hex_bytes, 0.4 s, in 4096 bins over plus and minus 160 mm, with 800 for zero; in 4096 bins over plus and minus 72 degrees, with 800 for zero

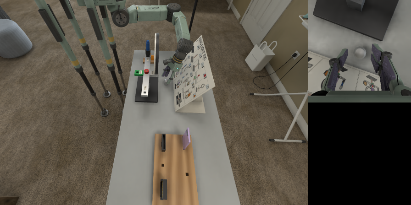R 98 692 648, -32 94 -11, -31 0 95, 58. Base. Camera 1475, 1 84 54, 100 -2 0

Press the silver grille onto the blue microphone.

76F7FD97D8038007F9844800800800
